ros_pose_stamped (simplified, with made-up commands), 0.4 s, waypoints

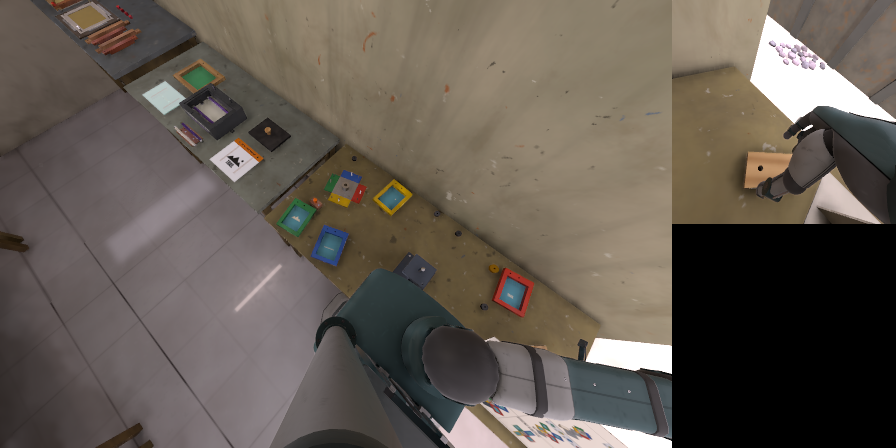R 408 -526 888, 17 17 -97, 22 -97 -13, 52, tips 15 2 125, 15 92 125, 6 44 74. Base. Camera -18 210 1850, 27 24 -93, 66 -75 0
pose: {position: {x: 0.4080, y: -0.5260, z: 0.8875}, orientation: {x: -0.987, y: -0.105, z: -0.093, w: 0.077}}
gripper: {position: 0.0515}
thumb: {thumb_x: 0.0153, thumb_y: 0.0016, thumb_z: 0.1246}
index: {index_x: 0.0154, index_y: 0.0925, index_z: 0.1252}
middle: {middle_x: 0.0061, middle_y: 0.0439, middle_z: 0.0741}
base: {forward: 0.0000, left: 0.0000, turn_left: 0.000}

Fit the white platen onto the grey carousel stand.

pose: {position: {x: 0.4070, y: -0.5249, z: 0.8635}, orientation: {x: -0.957, y: -0.290, z: 0.014, w: 0.007}}
gripper: {position: 0.0518}
thumb: {thumb_x: 0.0152, thumb_y: 0.0014, thumb_z: 0.1245}
index: {index_x: 0.0155, index_y: 0.0927, index_z: 0.1252}
middle: {middle_x: 0.0069, middle_y: 0.0439, middle_z: 0.0743}
